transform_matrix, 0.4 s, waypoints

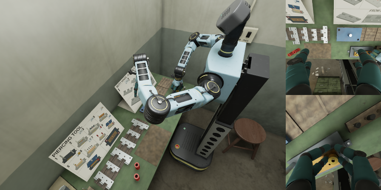R 303 -116 68, 0 1 -100, -52 -85 -1, 8, tips 19 -14 130, 19 10 129, -19 18 131, -19 -20 132. L 424 236 362, 0 0 -100, 0 -100 0, 112, tips 19 66 131, 19 -66 131, -19 -66 131, -19 66 131. Base. Camera 84 742 1002, 37 -54 -75, -87 -49 -8
right matrix: 0.855 -0.519 -0.004 0.303 -0.519 -0.855 0.010 -0.116 -0.009 -0.006 -1.000 0.068; gripper: 0.008; thumb: 0.019 -0.014 0.130; index: 0.019 0.010 0.129; middle: -0.019 0.018 0.131; ring: -0.019 -0.020 0.132
left matrix: 1.000 0.000 -0.001 0.424 0.000 -1.000 0.000 0.236 -0.001 0.000 -1.000 0.362; gripper: 0.112; thumb: 0.019 0.066 0.131; index: 0.019 -0.066 0.131; middle: -0.019 -0.066 0.131; ring: -0.019 0.066 0.131
base: 0.000 0.000 0.000

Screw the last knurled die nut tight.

right matrix: 1.000 0.006 -0.004 0.306 0.006 -1.000 0.001 -0.107 -0.004 -0.001 -1.000 0.068; gripper: 0.034; thumb: 0.019 -0.024 0.131; index: 0.019 0.024 0.131; middle: -0.019 0.024 0.131; ring: -0.019 -0.023 0.131
left matrix: 1.000 0.000 -0.002 0.424 0.000 -1.000 0.000 0.236 -0.002 0.000 -1.000 0.362
